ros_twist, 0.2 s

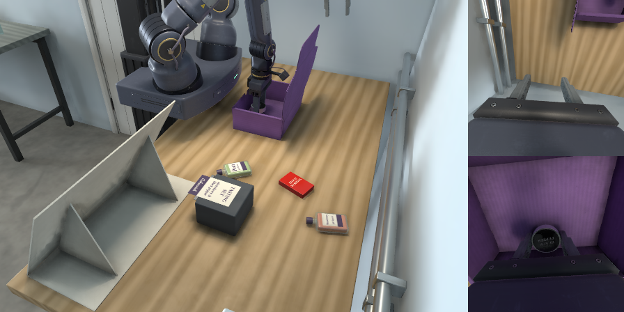R 282 41 803, 0 0 -100, 0 -100 0, 53. L 462 328 1086, 19 0 -98, -98 -1 -19, 60. Base. Camera 649 -1019 1459, -32 72 -62, 91 41 0

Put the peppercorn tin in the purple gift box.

right_twist: {linear: {x: 0.001, y: 0.000, z: -0.014}, angular: {x: 0.03, y: 0.02, z: -0.52}}
right_gripper: {position: 0.047}
left_twist: {linear: {x: 0.000, y: 0.000, z: 0.000}, angular: {x: 0.00, y: 0.00, z: 0.00}}
left_gripper: {position: 0.060}
cmd_vel: {linear: {x: 0.000, y: 0.000}, angular: {z: 0.00}}
